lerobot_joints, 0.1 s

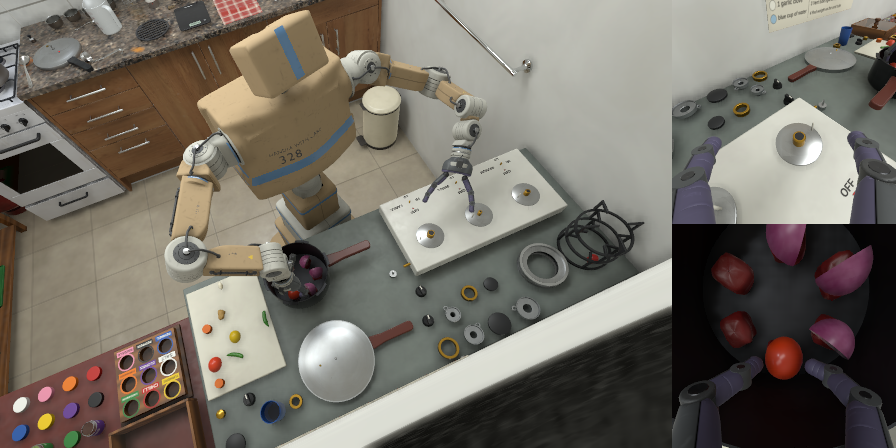R joints 95 41 -118 110 -65 -6 121, 345 -293 852, 0 0 -100, 81 59 0, 43, tips 0 -30 146, 0 30 146. L joints 29 57 -19 100 -59 6 144, 473 272 985, 49 -69 -53, -82 -58 0, 126, tips 0 75 146, 0 -74 147. Torso joints 527. Base. Camera 757 -307 1970, -41 22 -88, 61 79 -8
{"right_j1.pos": 95.1, "right_j2.pos": 41.2, "right_j3.pos": -117.9, "right_j4.pos": 110.3, "right_j5.pos": -65.3, "right_j6.pos": -5.7, "right_j7.pos": 121.2, "right_grip.pos": 34, "right_thumb_x.pos": 0.0, "right_thumb_y.pos": -29.8, "right_thumb_z.pos": 145.7, "right_index_x.pos": 0.0, "right_index_y.pos": 29.6, "right_index_z.pos": 146.3, "left_j1.pos": 29.2, "left_j2.pos": 56.8, "left_j3.pos": -18.7, "left_j4.pos": 100.3, "left_j5.pos": -59.4, "left_j6.pos": 6.3, "left_j7.pos": 144.1, "left_grip.pos": 100, "left_thumb_x.pos": 0.0, "left_thumb_y.pos": 74.5, "left_thumb_z.pos": 146.0, "left_index_x.pos": 0.0, "left_index_y.pos": -74.0, "left_index_z.pos": 146.6, "t1.pos": 527.1, "forward.pos": 0.0, "left.pos": 0.0, "turn_left.pos": 0.0}

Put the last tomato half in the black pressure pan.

{"right_j1.pos": 97.8, "right_j2.pos": 42.0, "right_j3.pos": -116.6, "right_j4.pos": 112.6, "right_j5.pos": -67.8, "right_j6.pos": -3.7, "right_j7.pos": 122.7, "right_grip.pos": 34, "right_thumb_x.pos": 0.0, "right_thumb_y.pos": -29.9, "right_thumb_z.pos": 145.7, "right_index_x.pos": 0.0, "right_index_y.pos": 29.7, "right_index_z.pos": 146.3, "left_j1.pos": 29.2, "left_j2.pos": 56.8, "left_j3.pos": -18.7, "left_j4.pos": 100.3, "left_j5.pos": -59.4, "left_j6.pos": 6.3, "left_j7.pos": 144.1, "left_grip.pos": 100, "left_thumb_x.pos": 0.0, "left_thumb_y.pos": 74.6, "left_thumb_z.pos": 146.0, "left_index_x.pos": 0.0, "left_index_y.pos": -74.1, "left_index_z.pos": 146.5, "t1.pos": 527.1, "forward.pos": 0.0, "left.pos": 0.0, "turn_left.pos": 0.0}
